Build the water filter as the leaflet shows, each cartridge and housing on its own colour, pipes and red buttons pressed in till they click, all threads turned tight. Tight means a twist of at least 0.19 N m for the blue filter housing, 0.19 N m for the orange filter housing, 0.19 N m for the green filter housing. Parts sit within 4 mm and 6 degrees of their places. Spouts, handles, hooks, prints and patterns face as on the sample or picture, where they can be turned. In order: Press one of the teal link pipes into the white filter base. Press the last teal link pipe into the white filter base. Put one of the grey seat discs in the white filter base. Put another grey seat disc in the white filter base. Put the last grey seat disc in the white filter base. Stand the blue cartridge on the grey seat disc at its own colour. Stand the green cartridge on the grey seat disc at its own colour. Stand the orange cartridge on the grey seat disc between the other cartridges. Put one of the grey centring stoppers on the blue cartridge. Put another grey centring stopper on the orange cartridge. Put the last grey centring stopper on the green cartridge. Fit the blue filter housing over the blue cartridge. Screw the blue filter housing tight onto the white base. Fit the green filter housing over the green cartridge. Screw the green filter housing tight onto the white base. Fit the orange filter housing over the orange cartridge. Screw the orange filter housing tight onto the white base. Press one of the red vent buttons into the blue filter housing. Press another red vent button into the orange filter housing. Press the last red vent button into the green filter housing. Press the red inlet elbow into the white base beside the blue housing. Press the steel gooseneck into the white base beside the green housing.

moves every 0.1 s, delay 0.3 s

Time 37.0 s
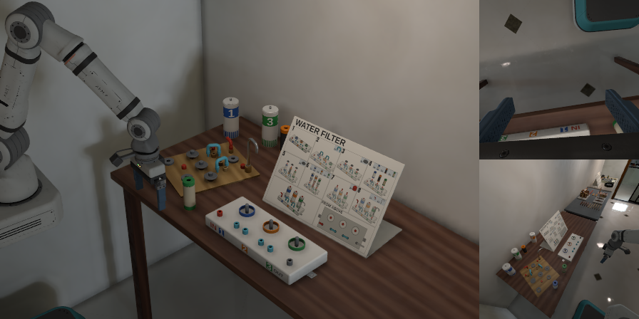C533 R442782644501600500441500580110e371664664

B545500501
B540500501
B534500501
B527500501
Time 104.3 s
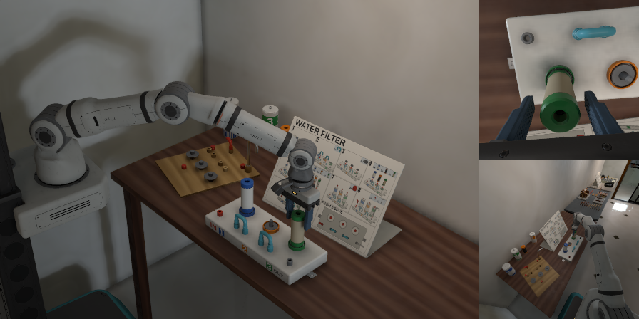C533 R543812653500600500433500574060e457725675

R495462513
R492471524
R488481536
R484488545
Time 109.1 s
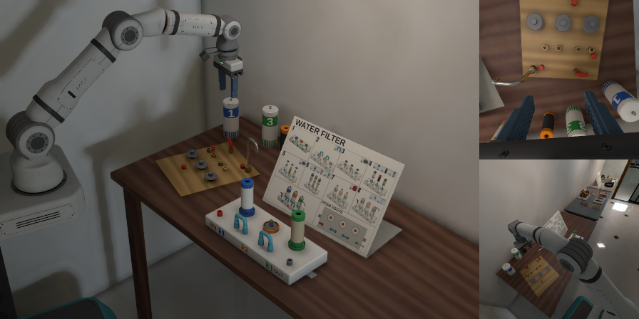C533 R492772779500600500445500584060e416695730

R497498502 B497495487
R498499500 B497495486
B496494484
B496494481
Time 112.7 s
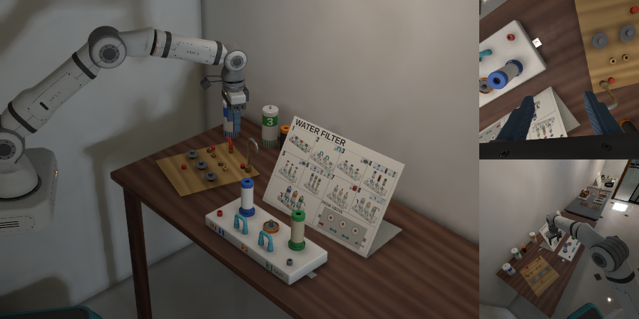C533 R496773728500600500472500596060e408695703

hold
hold
hold
hold
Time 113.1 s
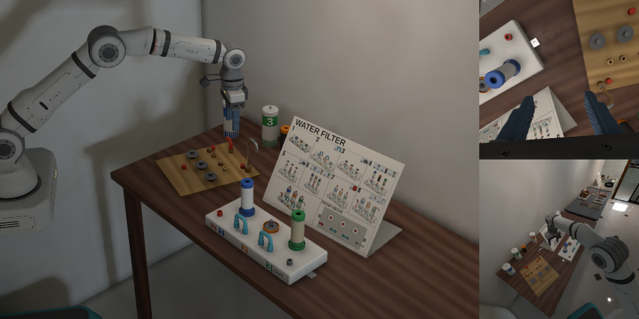C533 R495772729500600500471500596060e408695703

B500500500
hold
hold
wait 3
B502500503
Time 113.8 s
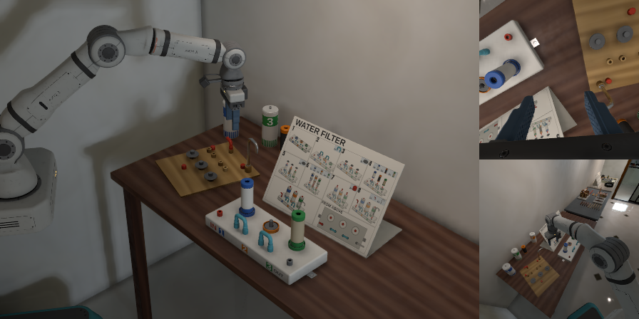C533 R495772729500600500471500596060e408695703

B504500507
B504500510
B504500510
R497499498 B499500499
R491504493500502500500
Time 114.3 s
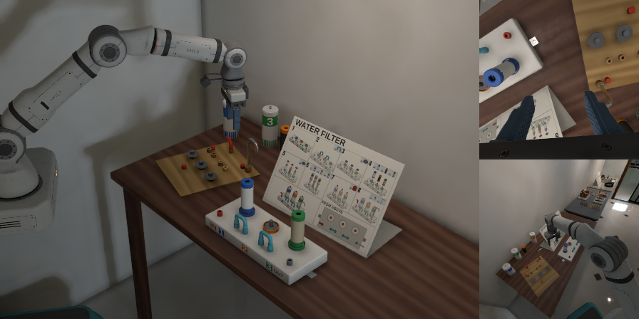C533 R496772730500600500470500595060e408695704

R481508485500503500500
R472516478500505500500
R466524474500506500500
R462528473500506500500
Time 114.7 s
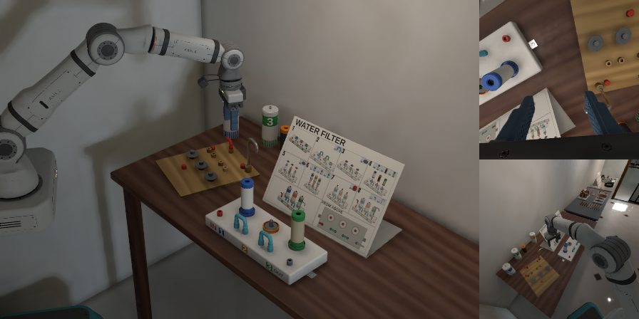C533 R493773729500600500471500596060e407694704

R462531474500506500500
R465534476500506500500
R469533478500505500500
R476526483500504500500
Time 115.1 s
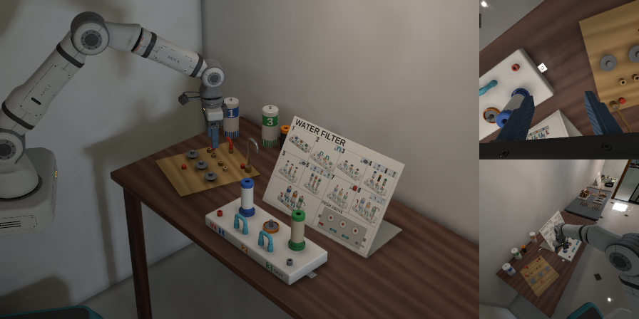C533 R478784718500600500480500598060e399684698

R483519490
R492510496500501501500
hold
hold
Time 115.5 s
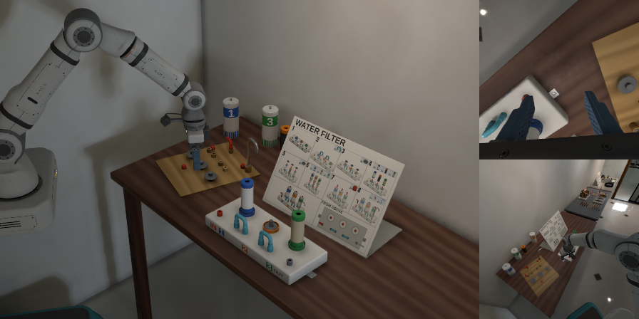C533 R466797710501600500487500599060e396680695

hold
R499500503500499500500 B501501496
B503501490
R500500501 B506500479
B509500466
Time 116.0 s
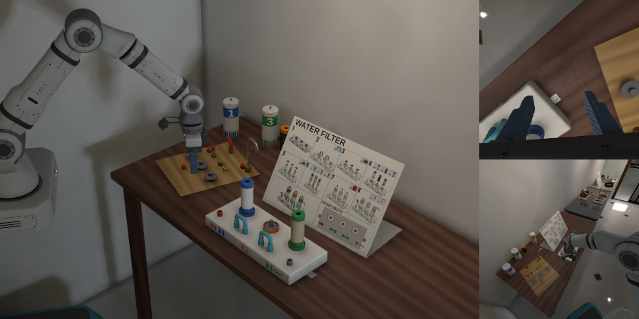C533 R465799709500600500487500599060e396680694

R501500499 B512499452
B516499437
R500500498500501500500 B520497424
B522496412
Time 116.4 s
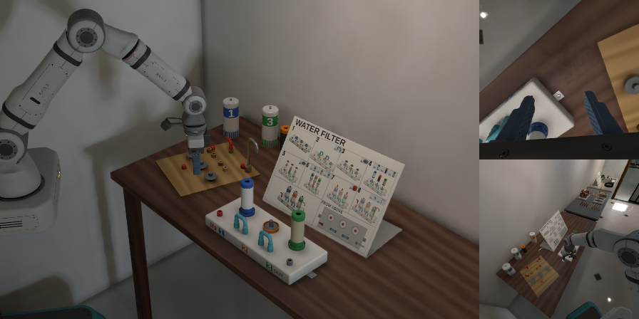C533 R468799706500600500489500599060e399680693

B524495402
R501500499 B526492399
B527490399
R500500499 B528487402
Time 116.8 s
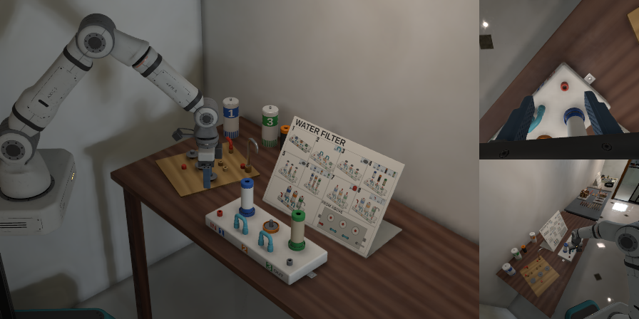C533 R479799685500600500505500600060e408680682

B527485408
B527481417
B526478426
B522476431
